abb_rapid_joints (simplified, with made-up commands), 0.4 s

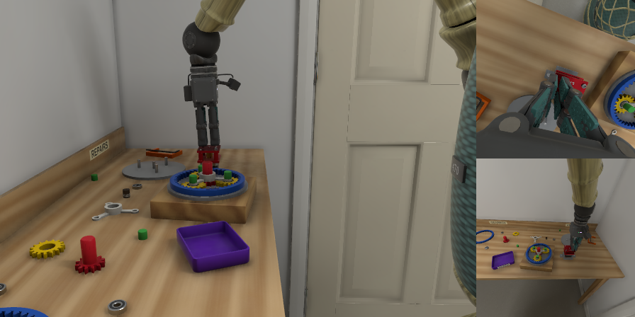R joints 148 -8 -14 111 19 -44 144, 677 -293 93, -5 -1 -100, -22 98 0, 7. Torso joints 494. Camera 392 642 295, 21 -94 -25, -98 -22 0
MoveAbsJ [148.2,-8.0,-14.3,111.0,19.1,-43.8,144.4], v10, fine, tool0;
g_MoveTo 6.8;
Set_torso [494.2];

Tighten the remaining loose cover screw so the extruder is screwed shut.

MoveAbsJ [147.6,-10.3,-16.1,110.9,23.8,-45.1,152.1], v30, fine, tool0;
g_MoveTo 0.0;
